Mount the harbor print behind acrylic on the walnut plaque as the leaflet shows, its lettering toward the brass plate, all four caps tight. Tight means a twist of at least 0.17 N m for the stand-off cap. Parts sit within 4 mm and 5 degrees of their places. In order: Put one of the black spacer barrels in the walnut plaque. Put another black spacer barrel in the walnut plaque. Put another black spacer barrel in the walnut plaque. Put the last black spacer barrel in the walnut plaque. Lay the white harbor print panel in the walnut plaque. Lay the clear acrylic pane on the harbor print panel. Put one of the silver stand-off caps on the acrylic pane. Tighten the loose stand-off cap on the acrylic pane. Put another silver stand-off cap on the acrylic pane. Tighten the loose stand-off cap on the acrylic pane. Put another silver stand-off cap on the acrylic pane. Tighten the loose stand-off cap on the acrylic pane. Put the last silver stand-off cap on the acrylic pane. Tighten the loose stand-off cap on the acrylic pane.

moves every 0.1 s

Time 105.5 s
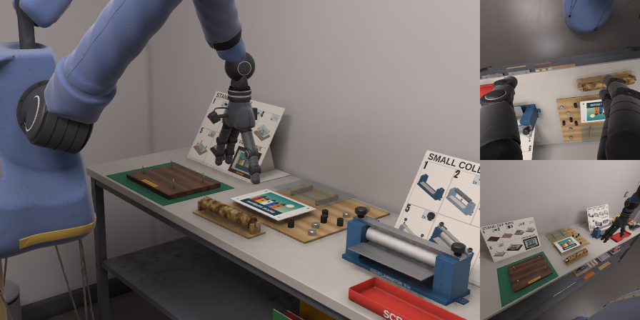C517 R500633659500600501454500589152t500408677i515590678m485590678e477493565

R498499501
B500501506
B500503520
B501505537
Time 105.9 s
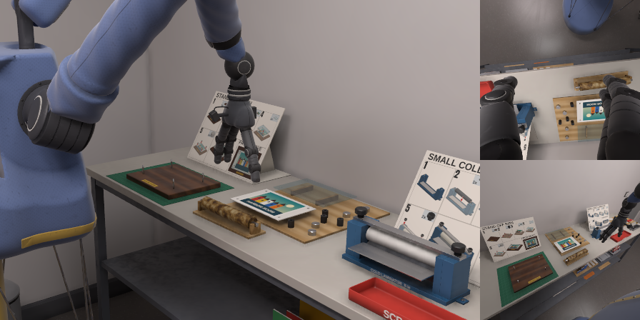C517 R500633665500600501451499587152t500408677i515590678m485590678e479493568

B501507552
R499499502 B500508559
B500508559
B501507552
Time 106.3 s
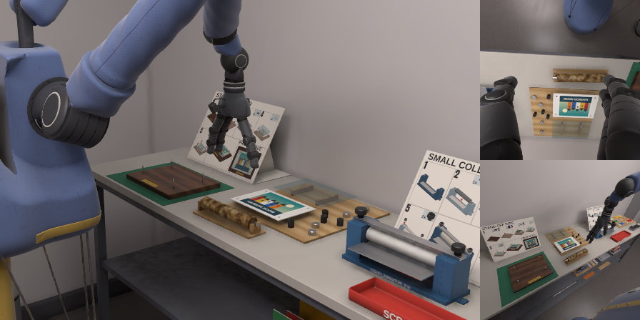C517 R495633693500600500437500578152t500408677i515590678m485590678e491492593

B501505539
B500503520
hold
hold
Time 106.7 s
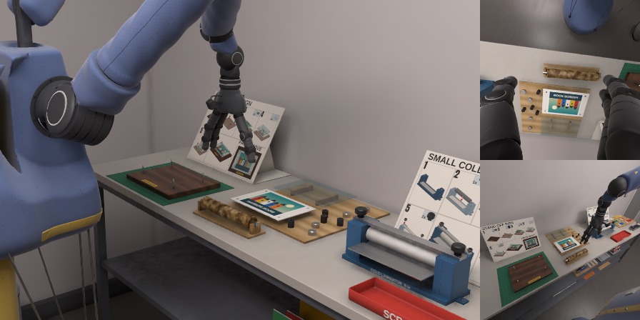C517 R493633701500600500433500574152t500408677i515590678m485590678e495493604

hold
hold
hold
hold
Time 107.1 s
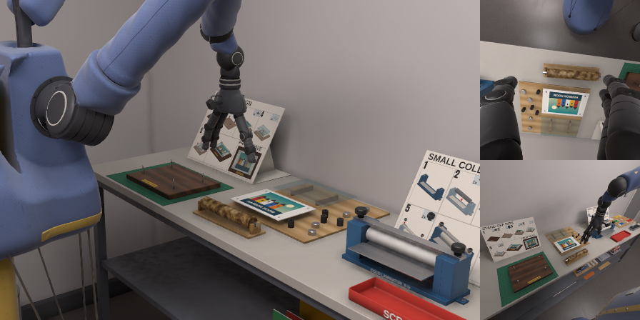C517 R493633701500600500433500574152t500408677i515590678m485590678e495493604

R499498499
hold
R500497499501501500500
R501496499
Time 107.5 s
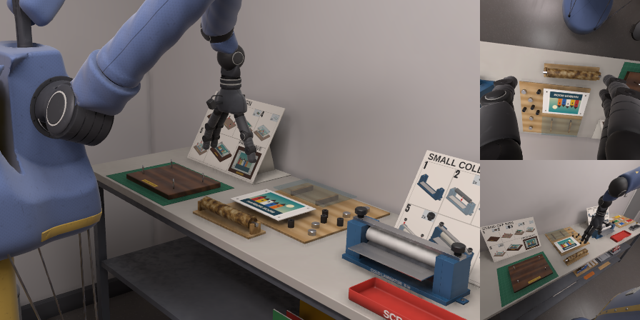C517 R494633701500600501434499575152t500408677i515590678m485590678e495493603

R502496499501501499500
R502496499501502499500
R503495498
R504494498501502500500e498501490
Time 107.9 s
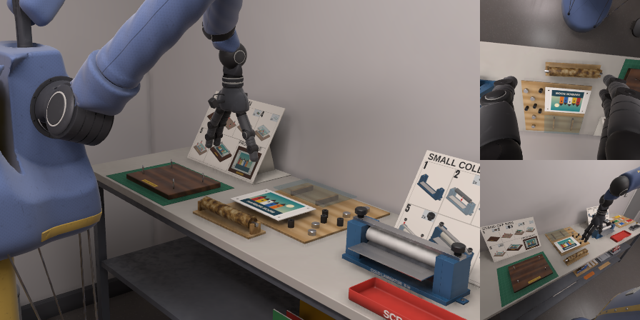C517 R496632700500600502435498576152t500408677i515590678m485590678e495493600

R505494498502502500500e497501489
R505494497502503499500e498502488
R505493496501503499500e499504487
R506492496502503499500e498504486
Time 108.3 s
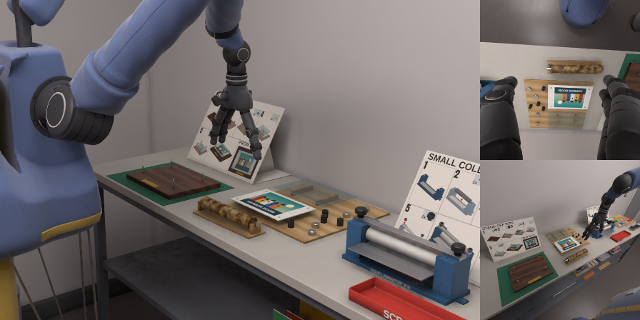C517 R499629699501600505439497579152t500408677i515590678m485590678e493493596

R507492496502503499500e497504484
R508492495502503499500e497505484
R509492495502504500500e497505483
R509491494503504500500e497505482
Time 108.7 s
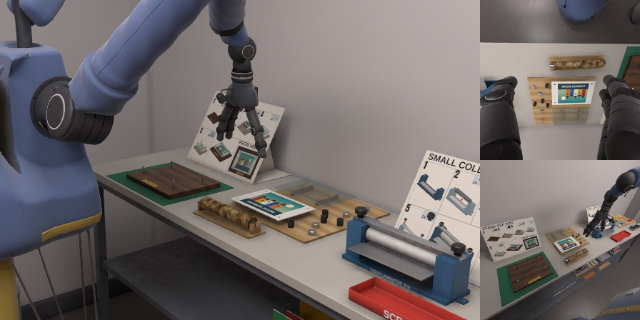C517 R503626696501600509443494582152t500408677i515590678m485590678e491495589

R510491493503504499500e497506481
R510492492502505499500e497507481
R511492492502505499500e496507481
R512491491503505499500e495508479
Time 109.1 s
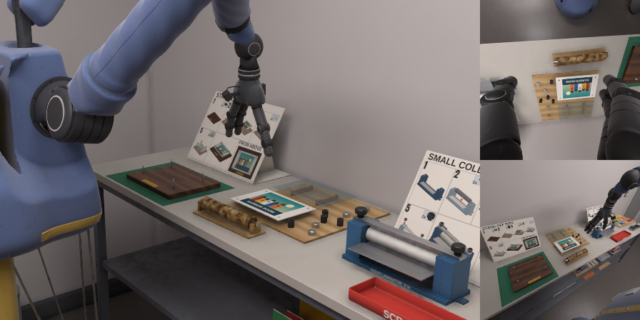C517 R508623693503599512448491585152t500408677i515590678m485590678e489496582

R512491490503505499500e496508478
R512492488503506500500e496509478
R513493488503506500500e495510478
R513493487503506499500e495511478
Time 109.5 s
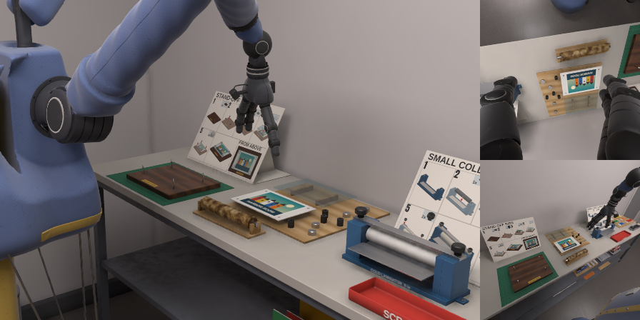C517 R515621688504598517456486589152t500408677i515590678m485590678e487500572

R513493487503507499500e495512478
R513493486503507500500e496513477
R513495485503506500500e496514477
R513495485503506500500e495514477
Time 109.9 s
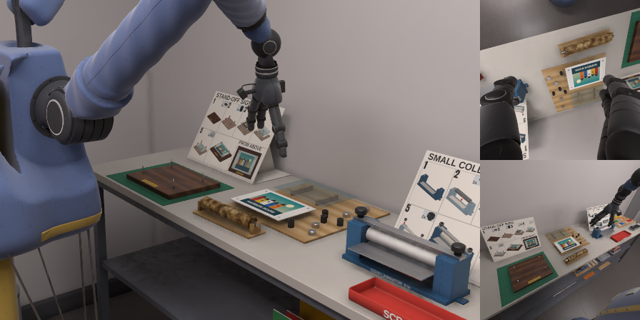C517 R521619682506597522464482592152t500408677i515590678m485590678e484504563

R513495485503507500500e495516477
R513495485503507500500e496517477
R513497484504507501500e496518476
R512498484504507501500e496519476
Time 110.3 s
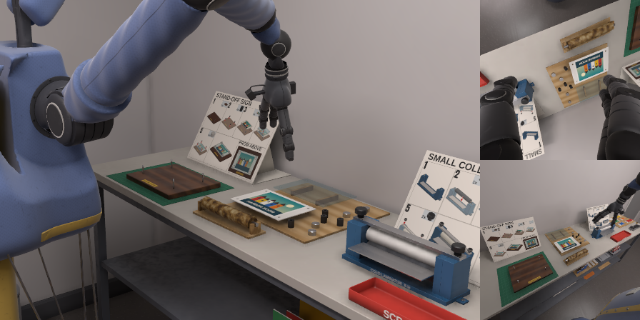C517 R527617675506596527474476594152t500408677i515590678m485590678e482511553

R512499484504507501500
R512499485503506501500
R511500486503506501500
R510501486504506501500
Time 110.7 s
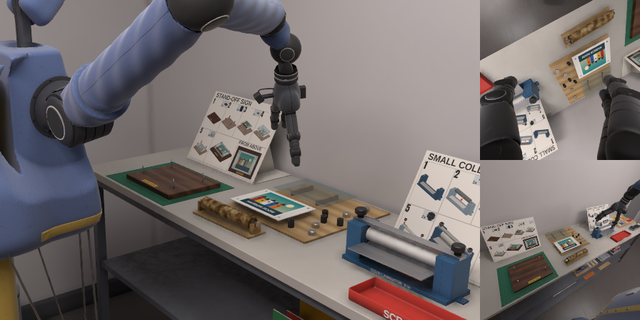C517 R533618669507595532484470594152t500408677i515590678m485590678e480519544

R510503486504506502500
R510504486504506502500
R510505487504506502500
R508505489504506503500
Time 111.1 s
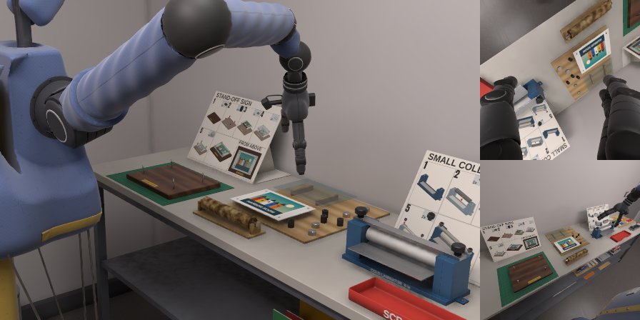C517 R538620663506593537493463593152t500408677i515590678m485590678e479530535

R508506490504506503500e500526485
R508508491504505503500e502529485
R508509492504505503500e503530487
R507509493504505503500e503530488
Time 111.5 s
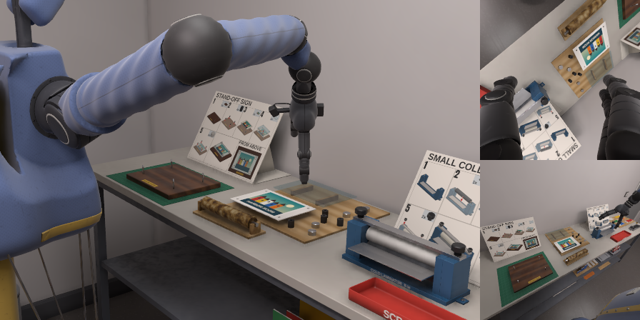C517 R542624660505590543502457590152t500408677i515590678m485590678e480541529

R506510495503505503500e504530489
R506511497503504503500e505529491
R506512499504503503500e505529492
R505512500504503504500e506530493
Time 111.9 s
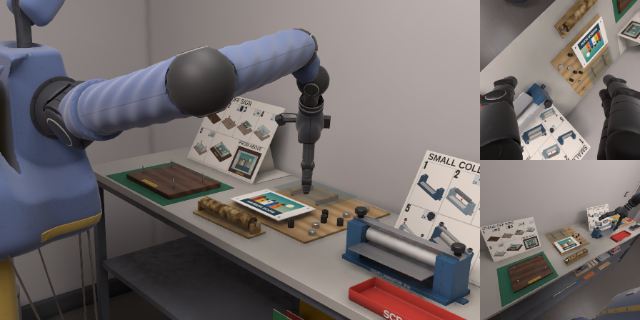C517 R545629658502588548509452587152t500408677i515590678m485590678e482553525

R504512501503503504500e507527496
R504513503503503504500e508528498
R504512505503502504500e509527499
R503513507503502504500e510527501
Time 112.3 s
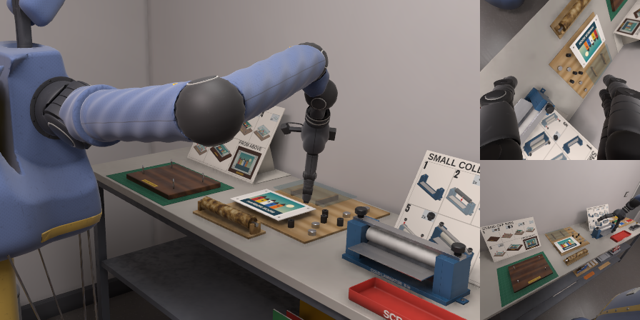C517 R547635660498585552516449584152t500408677i515590678m485590678e485566524

R503513509503502504500e510525502
R502513510503501503500e510525504
R502512512502501503500e512524505
R501512514502501504500e513523507
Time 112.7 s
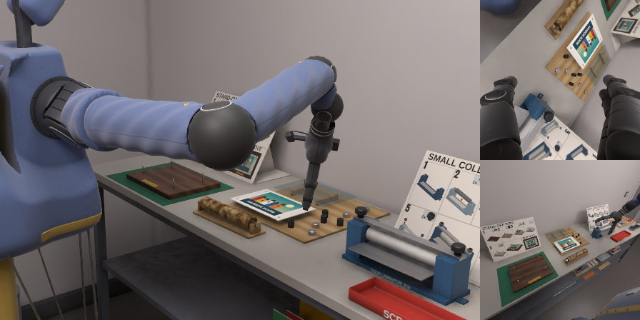C517 R549641665495583556520446582152t500408677i515590678m485590678e491577526

R501511515502500504500e513520508
R501511516502500503500e513520510
R500510517501499503500e515519510
R500510518501499503500e516519512
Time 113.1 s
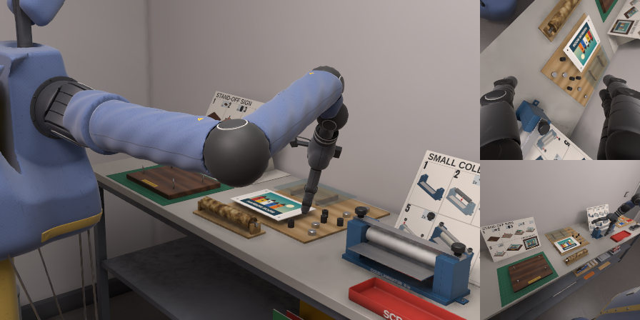C517 R549647671490581558522446581152t500408677i515590678m485590678e497586530

R500510519501499503500
R499508520501499503500
R498508520500499503500
R499507521500499502500
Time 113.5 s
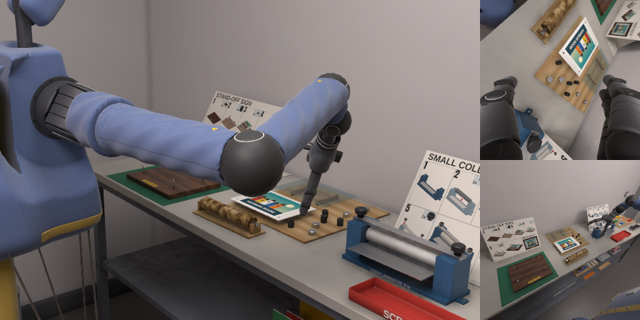C517 R550651680485580558524446581152t500408677i515590678m485590678e504593537

R499506522500498502500e515510516
R498505522500498502500
R498503523500498501500
R497504522499498501500
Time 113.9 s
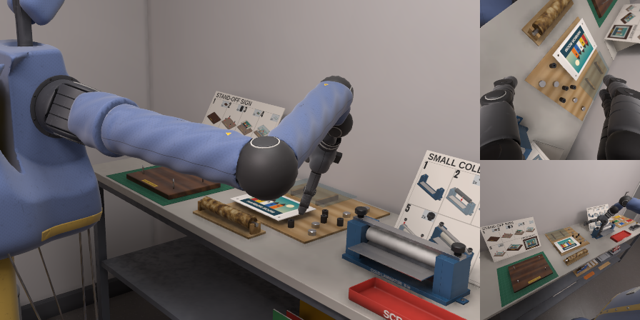C517 R550654689481580557523447582152t500408677i515590678m485590678e511598545

R497502522499498501500
R498502522498498501500e516498520
R498501522498497500500e514488519
R498499523498497500500e516485521
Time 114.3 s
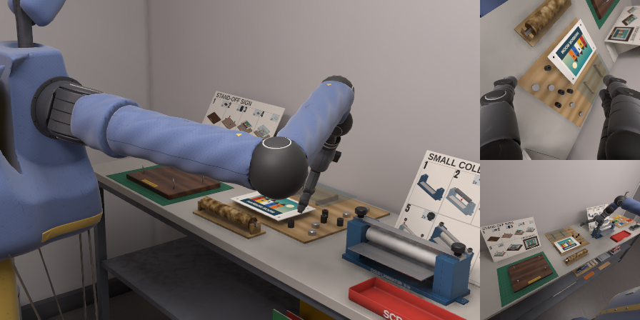C517 R549656696478580555521448583152t500408677i515590678m485590678e517600552

R498498527497497500500e519487527
R498499529496497500500e520490531
R498499525496497500500e518492528
R499498519497498499500e513493521
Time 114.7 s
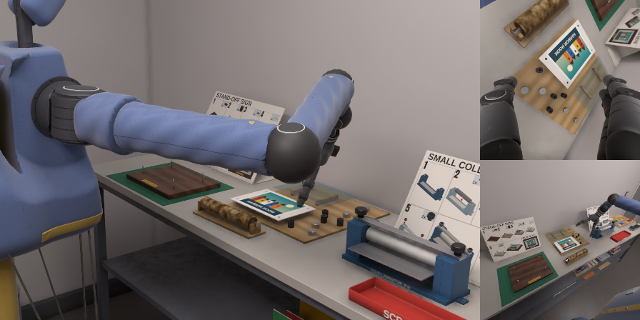C517 R549656707476583550518453586152t500408677i515590678m485590678e524595563

R499498515497498498500e511491518
R498498514496498498500e511489520
R499497514496498499500e511490520
R500497514496498499500e510489521
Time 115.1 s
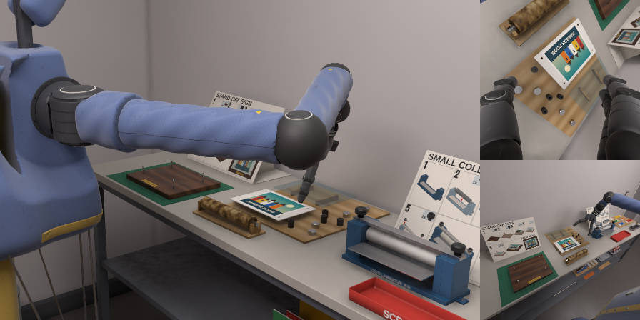C517 R549655713476586545514457589152t500408677i515590678m485590678e529591572

R500498512495498498500e510488519
R501498510495498497500e508486520
R501498509495499497500e507485518
R501498507495499498500e506485517
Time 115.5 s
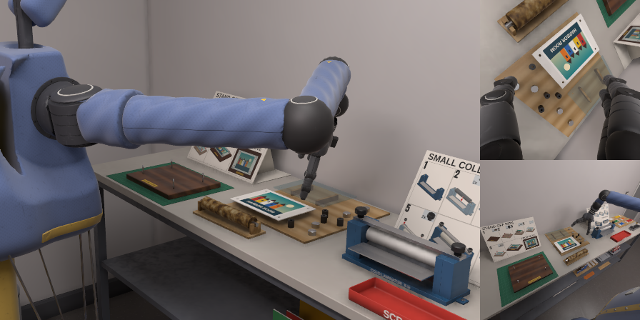C517 R550655717477589539511463592152t500408677i515590678m485590678e532585580

R502497506495498498500e506484517
R503498505495498497500e505485518
R503497505494499497500e505484517
R503497503494499497500e504485516
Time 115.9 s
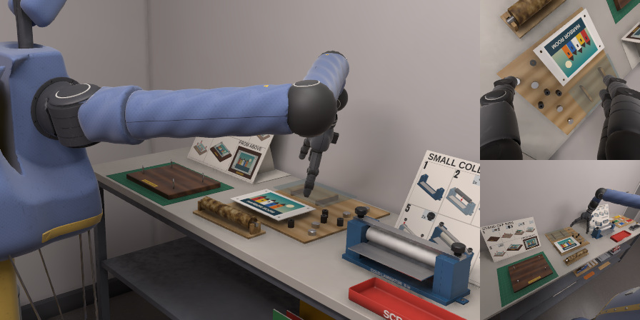C517 R552655719479593531508470595152t500408677i515590678m485590678e534578587

R504496502495499497500e503483515
R504497501495499497500e503485516
R504495500495499497500e502484515
R505495500494500497500e502485515
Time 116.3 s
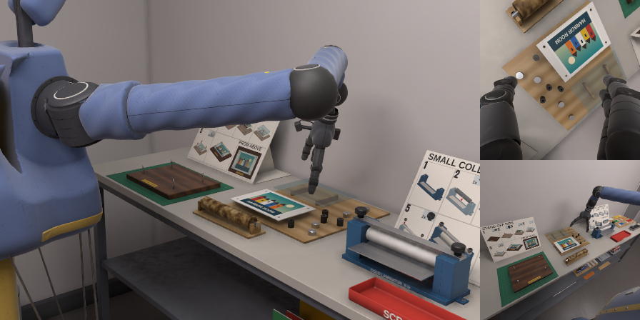C517 R555654719483595524505476597152t500408677i515590678m485590678e535570594

R506495499495500497500e501484514
R506494498495500497500e500483513
R506494497495500497500e500485513
R505493497495500496500e500486513
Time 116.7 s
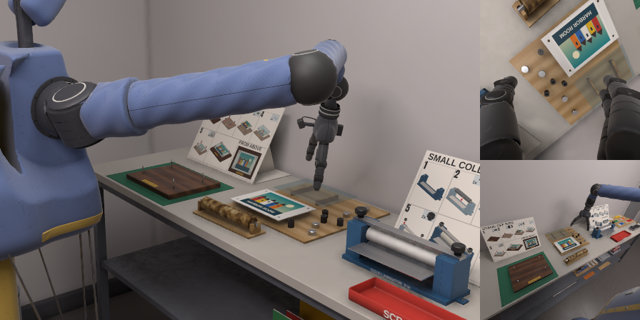C517 R558653718486598517505483598152t500408677i515590678m485590678e535563599

R506493497496500496500e499485511
R506493496496500497500e499485511
R506492496496500497500e499486511
R506492496496500497500e499488510
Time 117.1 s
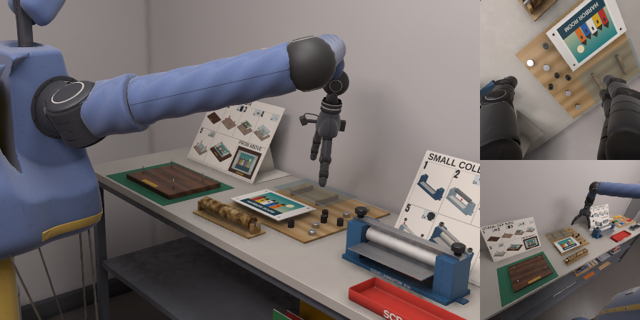C517 R562650716491599512504489599152t500408677i515590678m485590678e534556603

R505492496496500497500e498487509
R505492497496500497500e498488509
R505492497497500497500e498489508
R505493496497501498500e499492507
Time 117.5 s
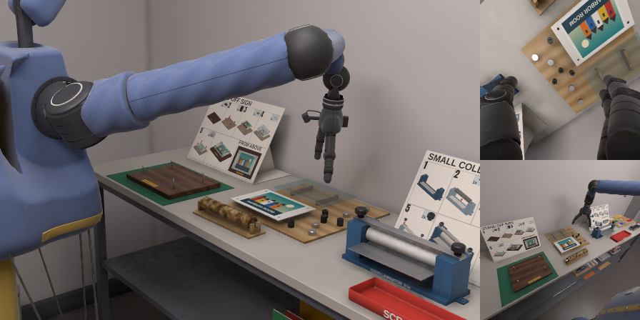C517 R565648714494600507504493600152t500408677i515590678m485590678e533551606

R504492496497501498500e499491507
R504493496497501498500e499492508
R504493496497500498500e498492506
R503493496498500498500e498493505
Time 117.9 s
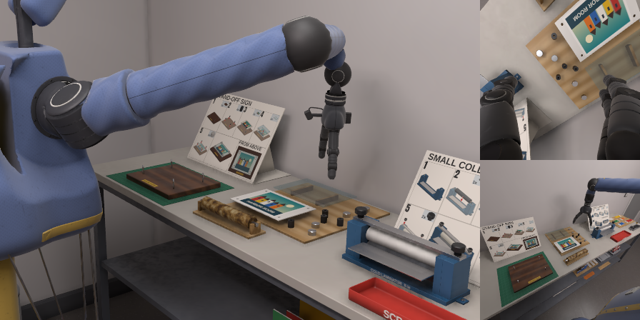C517 R567645712497600503505497600152t500408677i515590678m485590678e532547608

R502494497498500498500e499494504
R502494498498500498500e499495504
R501495498e499496504
R501495498499501499500
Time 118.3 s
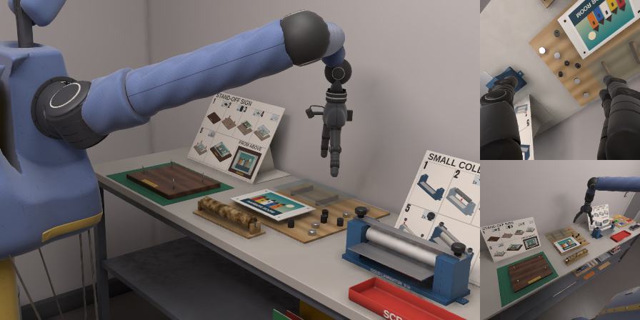C517 R568644711499600501505499600152t500408677i515590678m485590678e531544609

R501495498499501499500
R500497499499500499500
R499498499
hold
hold
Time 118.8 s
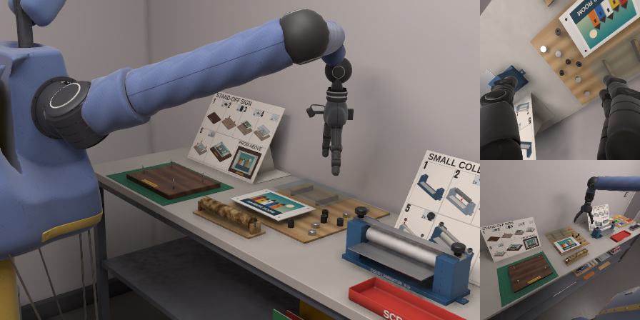C517 R569643711500600500505500600152t500408677i515590678m485590678e531543609

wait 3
R497497501
hold
R497497501
hold
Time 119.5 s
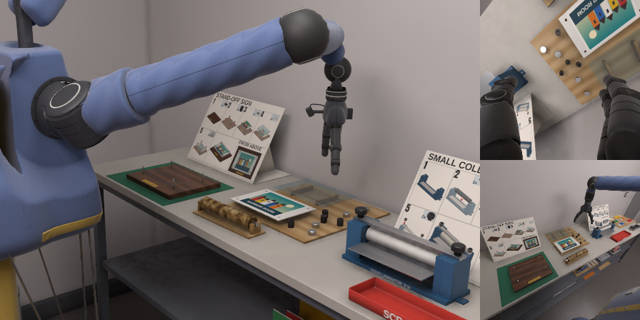C517 R569643711500600500505500600152t500408677i515590678m485590678e531543609

hold
hold
R501507500t500507500i500493500m500493500e500498504
R504517501t500512500i500488500m500488500e502501506
R507531502t500511500i500489500m500489500e506511508
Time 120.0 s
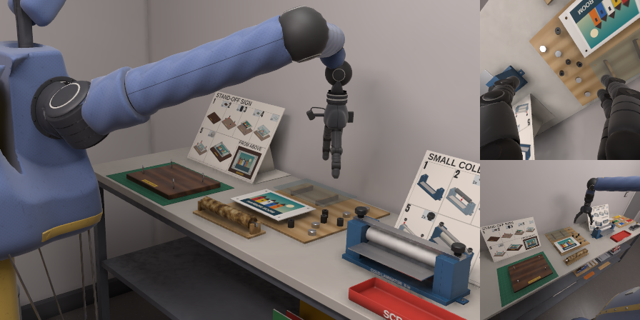C517 R570646711500600500505500600146t500415677i515583679m485583679e531542611

R510541502t500509499i500490499m500490499
R512548501t500507500i500489500m500489500
R512548502500500499500t500506500i500489500m500489500
R509542502t500506500i500488500m500488500e508521510
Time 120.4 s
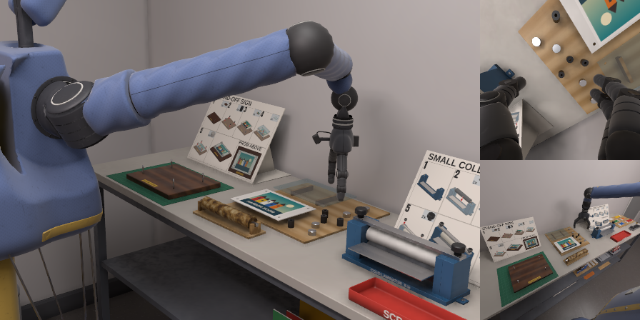C517 R575666712499600499505501600122t500425677i515570678m485570678e535551615

R507533502t500507500i500489500m500489500e506516508
R503523501t500507500i500489500m500489500e505514505
R501515500t500508500i500488500m500488500e504512503
R500507499t500508500i500488500m500488500e502507501
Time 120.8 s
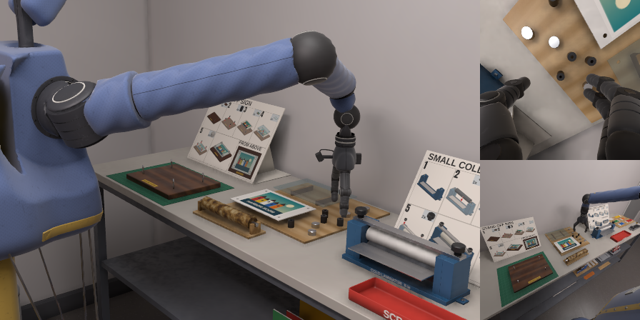C517 R578678712500600499505501600100t500434677i515556678m485556678e537556617

Rt500509500i500488500m500488500
Rt500509500i500488500m500488500
R498498501t500510500i500488500m500488500
Rt500509500i500488500m500488500
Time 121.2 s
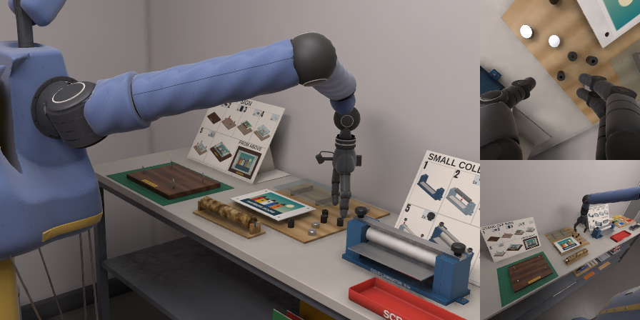C517 R578678712500600500505500600075t500445677i515542678m485542678e537556617

Rt500510500i500488500m500488500
Rt500511500i500487500m500487500
Rt500512500i500489500m500489500
Rt500512500i500494500m500494500
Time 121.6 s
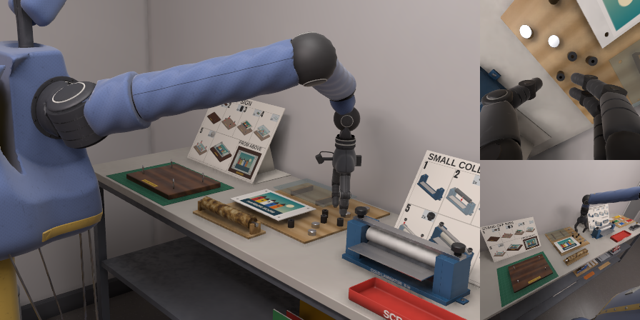C517 R578678712500600500505500600048t500457677i515527678m485527678e537556617

Rt500513500i500497500m500497500
Rt500513500
Rt500504499i500496499m500496499
Rt500503500i500499500m500499500
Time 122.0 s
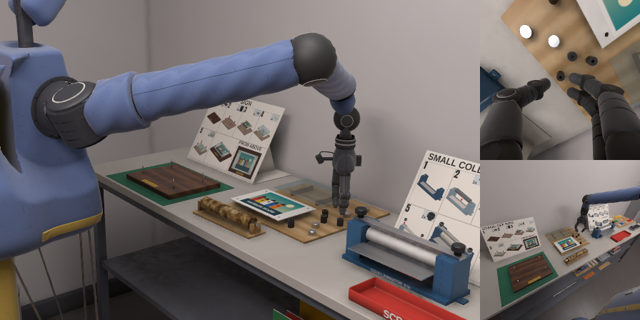C517 R578678712500600500505500600030t500471677i515523678m485523678e537556617

Rt500503500
Ri500501500m500501500
hold
hold
R498505500
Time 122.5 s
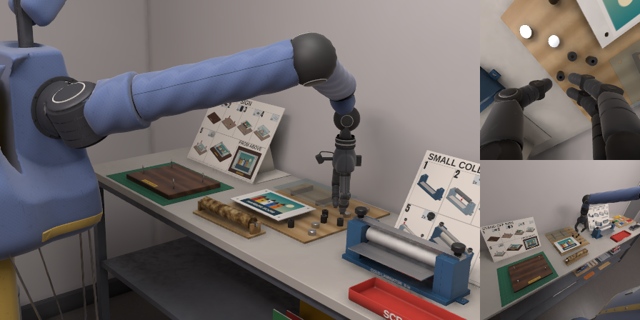C517 R578678712500600500505500600027t500474677i515524678m485524678e537556617

R498513499
R498519498
R498520499e505519501
R498517500e505521500
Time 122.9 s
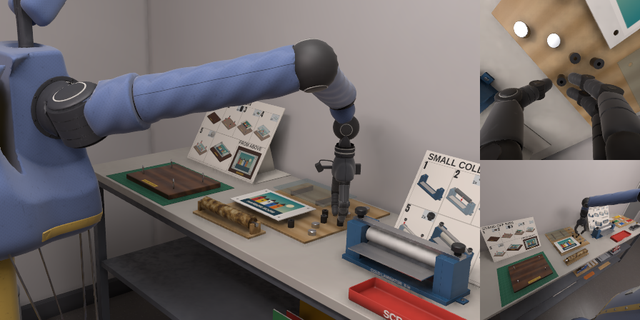C517 R577686712500600500505500600027t500474677i515524678m485524678e538561618

R498511500e504518499
R498504500
hold
hold
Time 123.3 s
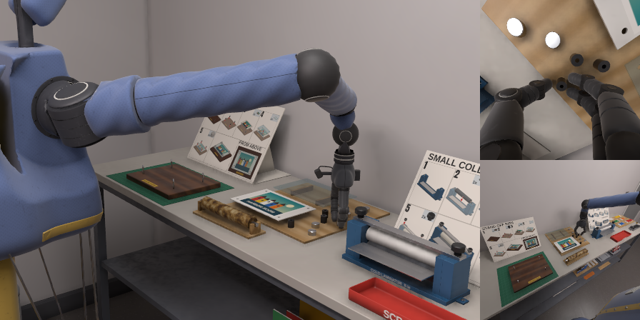C517 R577689712500600500505500600027t500474677i515524678m485524678e539565617

R499498500t500505500i500496500m500496500
Rt500506500i500495500m500495500
Rt500506500
Rt500506500i500495500m500495500
